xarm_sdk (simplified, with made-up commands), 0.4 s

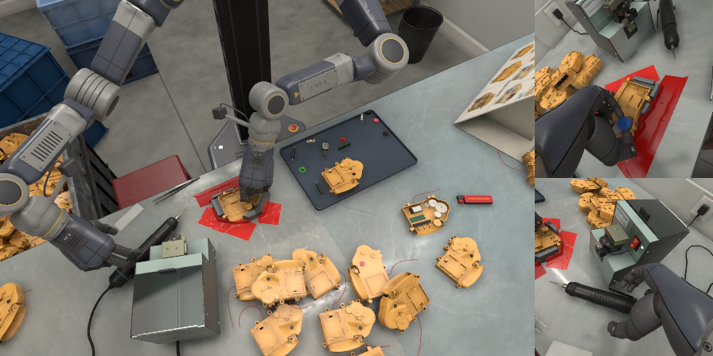R 562 -435 82, -23 20 -95, 85 51 -10, 60, tips 15 10 124, 23 84 125, 6 85 125, -10 40 66, -21 39 60. L 477 -141 22, -11 -10 -99, -90 43 6, 13, tips 18 -26 107, 17 -65 108, 7 -45 64, -10 -42 58, -22 -41 52. Base. Camera 883 -178 738, -50 11 -86, 28 96 -4
right.set_servo_cartesian([561.7, -435.1, 82.4, -173.8, -16.8, 119.0])
right.set_gripper_position(531)
right.move_thumb(15.1, 9.5, 124.5)
right.move_index(23.3, 84.5, 125.0)
right.move_middle(6.0, 84.6, 125.3)
right.move_ring(-10.0, 40.2, 66.3)
right.move_little(-21.4, 39.3, 59.7)
left.set_servo_cartesian([476.6, -140.7, 22.2, 176.7, -8.2, -115.2])
left.set_gripper_position(119)
left.move_thumb(17.8, -26.3, 107.0)
left.move_index(17.5, -64.8, 107.7)
left.move_middle(6.6, -44.6, 64.0)
left.move_ring(-9.8, -42.1, 57.5)
left.move_little(-21.8, -41.0, 52.2)
base.move(0.0, 0.0, 0.0)

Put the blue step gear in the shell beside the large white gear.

right.set_servo_cartesian([562.0, -435.3, 82.1, -173.8, -16.8, 119.0])
right.set_gripper_position(536)
right.move_thumb(15.3, 9.7, 124.5)
right.move_index(23.7, 85.3, 124.6)
right.move_middle(6.0, 84.8, 125.3)
right.move_ring(-10.0, 40.3, 66.3)
right.move_little(-21.0, 39.6, 59.5)
left.set_servo_cartesian([476.7, -141.1, 24.4, 176.4, -8.2, -115.1])
left.set_gripper_position(133)
left.move_thumb(17.7, -26.7, 107.5)
left.move_index(16.9, -67.5, 108.1)
left.move_middle(6.6, -44.7, 64.0)
left.move_ring(-10.0, -41.4, 58.0)
left.move_little(-21.5, -41.0, 52.1)
